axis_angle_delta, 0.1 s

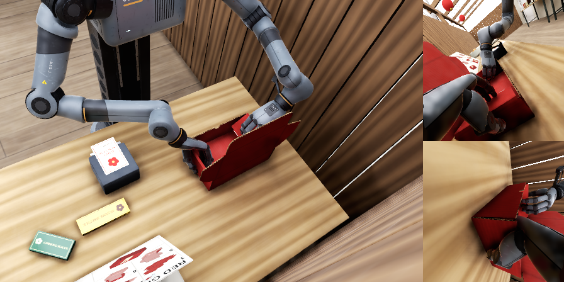R 518 -40 23, 66 -13 -74, 5 99 -13, 4, tips 16 36 123, 24 57 123, 6 56 124, -13 55 120. L 503 191 69, 0 -18 -98, -3 98 -18, 50, tips 17 -14 124, 27 -80 124, 6 -80 125, -16 -80 121. Base. Camera 891 -428 1055, -36 40 -84, 56 81 14

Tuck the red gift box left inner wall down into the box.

right position: -0.2 -0.2 -1.5; rotation: -0.28 0.88 0.39 0.9; gripper: 0.0; thumb: 0.3 2.1 -0.8; index: -0.1 -0.7 -0.3; middle: 0.0 -0.4 -0.2; ring: 0.0 -0.1 -0.1
left position: 0.1 0.2 -1.1; rotation: 1.00 0.03 0.00 4.5; gripper: 4.9; thumb: 0.0 0.0 0.0; index: 0.0 0.0 0.0; middle: 0.0 0.0 0.0; ring: 0.0 0.0 0.0
base: 0.0 0.0 0.0
